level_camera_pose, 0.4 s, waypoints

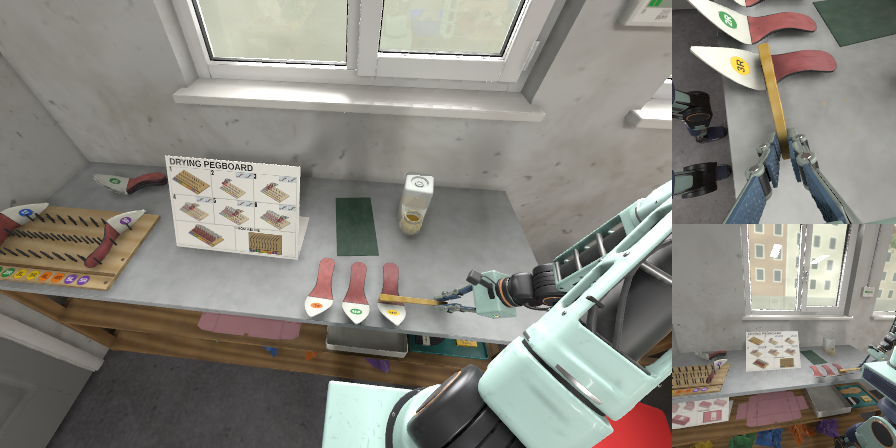R 296 717 337, -46 85 27, 11 -24 96, 13. Base. Head 6 49. Camera 757, 0 75 66, 100 0 0
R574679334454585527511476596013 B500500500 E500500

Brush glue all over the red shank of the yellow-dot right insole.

R574680334454585526511476596009 E499500
